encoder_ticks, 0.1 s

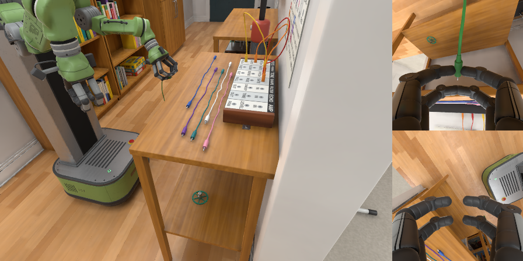R joints 26 -15 62 71 106 164 -70, 433 -368 860, 0 0 -100, -87 50 0, 16, tips 19 -16 130, 18 16 131, -18 15 131, -18 -16 131. L joints -9 -39 49 83 25 -65 -85, 483 102 737, 57 -20 -80, 34 94 0, 6, tips 18 11 131, 18 -11 130, -18 -5 130, -18 6 129. Torso joints 666. Base. Camera 885 -800 1183, -25 75 -61, 96 28 -4
2341,1879,2751,2857,3256,3909,1255,16,19,-16,130,18,16,131,-18,15,131,-18,-16,131,1940,1601,2605,2987,2336,1303,1085,6,18,11,131,18,-11,130,-18,-5,130,-18,6,129,666,0,0,2048

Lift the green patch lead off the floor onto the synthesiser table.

2341,1880,2750,2857,3255,3910,1254,16,19,-16,130,18,16,130,-18,16,131,-18,-15,131,1940,1598,2608,2987,2336,1303,1085,0,18,3,126,20,3,121,-18,6,122,-18,-5,122,667,0,0,2048
